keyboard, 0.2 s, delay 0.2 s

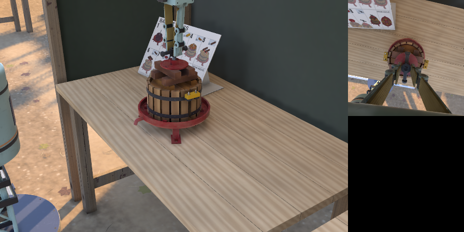R 1 459 1382, 0 100 0, 60 0 -80, 33. Camera 1531, 0 47 88, 100 0 0

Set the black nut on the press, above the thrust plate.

> z40
